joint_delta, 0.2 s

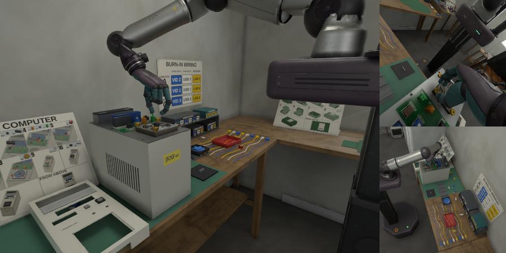R joints 3 71 51 69 142 -96 26, 492 170 296, 1 -1 -100, -92 -38 0, 25, tips 15 27 124, 24 67 125, 7 67 125, -10 40 66, -21 39 60. Torso joints 893. Base. Camera -26 614 422, 63 -73 -26, -76 -65 0

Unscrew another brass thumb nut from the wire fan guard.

R578533535507576586712499t500500500i500500500m500500500r500500500l500500500 B500500500
